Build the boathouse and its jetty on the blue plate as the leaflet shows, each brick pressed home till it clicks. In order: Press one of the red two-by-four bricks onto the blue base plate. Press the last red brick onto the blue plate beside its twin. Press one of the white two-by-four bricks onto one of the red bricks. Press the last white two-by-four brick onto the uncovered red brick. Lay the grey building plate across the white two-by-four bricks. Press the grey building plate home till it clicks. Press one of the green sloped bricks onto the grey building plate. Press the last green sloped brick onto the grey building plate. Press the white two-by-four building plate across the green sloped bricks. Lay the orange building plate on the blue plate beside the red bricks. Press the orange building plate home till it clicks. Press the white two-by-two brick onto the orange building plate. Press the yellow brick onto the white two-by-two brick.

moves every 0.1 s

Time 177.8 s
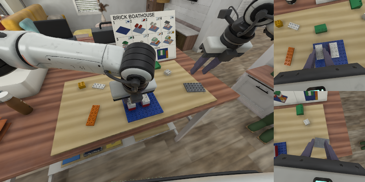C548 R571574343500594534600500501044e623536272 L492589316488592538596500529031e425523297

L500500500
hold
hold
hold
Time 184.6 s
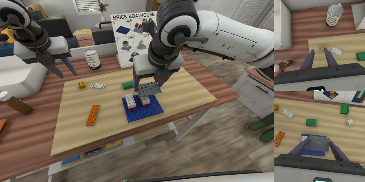C548 R508576322492594533597499525094e586533301 L422574341487593534594500534044e377525268

R468512489500496501500
R482516494
R494516498
R500510500
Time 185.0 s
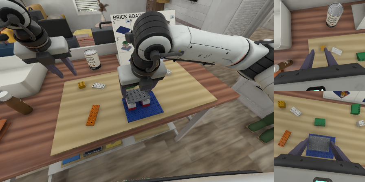C548 R499582319490594533596500528094e579535304 L422574341487593534594500534044e377525268

hold
hold
R500500500
hold
R500502500
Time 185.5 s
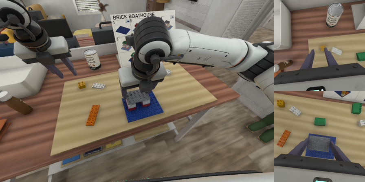C548 R499583319490594533596500528094e579536303 L422574341487593534594500534044e377525268

R501503500
R501504500
R500505500
hold
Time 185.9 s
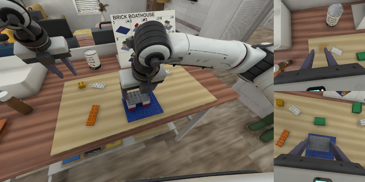C548 R499585319490594533596500528094e579537304 L422574341487593534594500534044e377525268

L500500500
R500502500
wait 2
R500506500499500500500
R500510500
R500513500498500499500
R500516500
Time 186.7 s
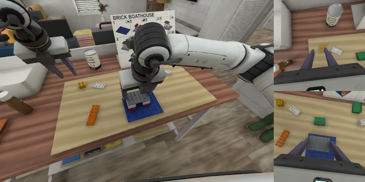C548 R499585319490594533596500528094e579537304 L422573341487593534594500534044e377525268

R500519500
R500520500497500499500
R500521500
R500520500
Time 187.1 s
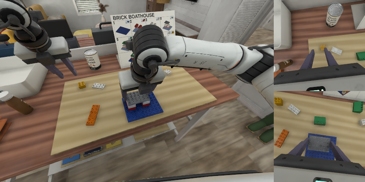C548 R499586320491594533596499528095e579538304 L422574341487593534594500534044e377525268

R500520500
R500521500
R500522500
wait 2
R500514500
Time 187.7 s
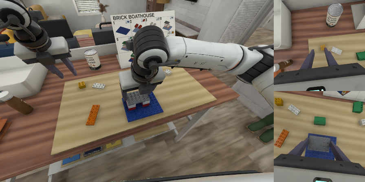C548 R499586320491594533596500528095e579538304 L422573341487593534594500534044e377525268

R500506500498499500513
R500503500499499500500
R500501500
R500500500
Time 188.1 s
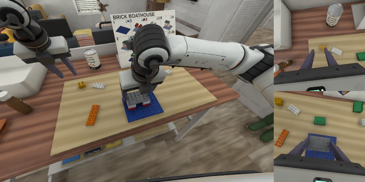C548 R499586319491594533596500528095e579538304 L422573341487593534594500534044e377525268

R500500500500500500500
hold
hold
hold
hold
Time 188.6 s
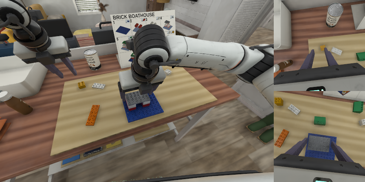C548 R499586319491594533596500528108e579538303 L422573341487593534594500534044e377525268

R500495500
R500490500
R500488500
R501490500500500500460
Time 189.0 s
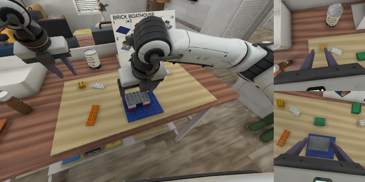C548 R499583319491594533596500528108e579536304 L422573341487593534594500534044e377525268

R507494503500500500460
R514498506500500500460
R517500506500500500460
R516501505500500500460
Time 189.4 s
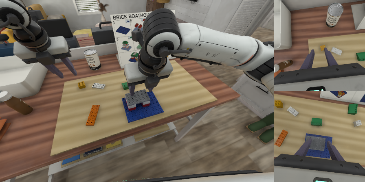C548 R504581321491594533596500528068e584535302 L422573341487593534594500534044e377525268

R509500503500500500460
R503500501500500500460
R500500500500500500469
R500501500
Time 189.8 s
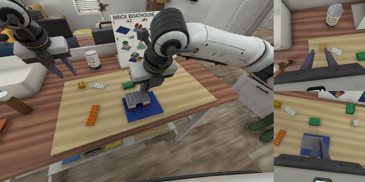C548 R507581321490594533596500528004e586536301 L422574341488593534594500534044e377525268

R500504500e501499500
R500506500e502500499
R500506500
R500506500
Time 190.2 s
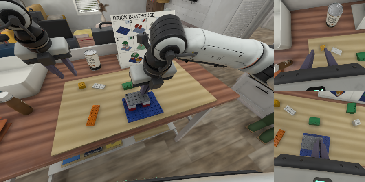C548 R507583321490594533596500528004e587537301 L422574341487593534594500534044e377525268

R500506500
R500507500499500500500
R500509500
R500512500498500499500
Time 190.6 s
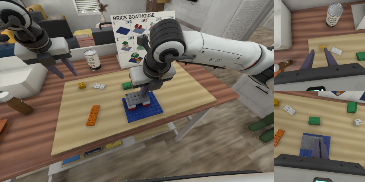C548 R507585322490594533596500529004e587537301 L422574341487593534594500534044e377525268

R500515500
R500517500
R500518500
R500519500497500499500
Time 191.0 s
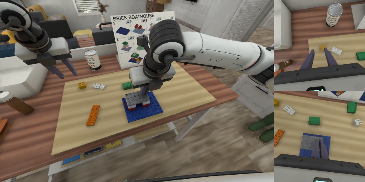C548 R507585322490594533596500528004e587538302 L422574341487593534594500534044e377525268

hold
R500519500
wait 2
R500510500498500499500
R500501500499500500500
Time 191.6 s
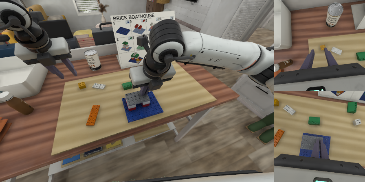C548 R507585322491594533596500528004e587537301 L422574341487593534594500534044e377525268

R499494500
R496488499
R484488495
R473494491
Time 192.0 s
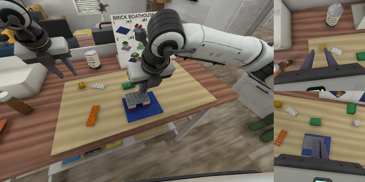C548 R504581321490594532596500528004e583535302 L422574341487593534594500534044e377525268

R468498490
R471501491
R481505494
R492509497
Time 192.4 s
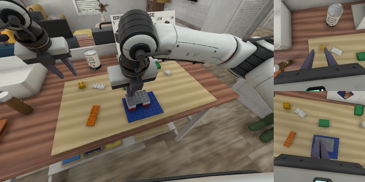C548 R492581317491594532596500528004e571534305 L422574341487593534594500534044e377525268

R498509499
R499508500
R499507500
R500507500
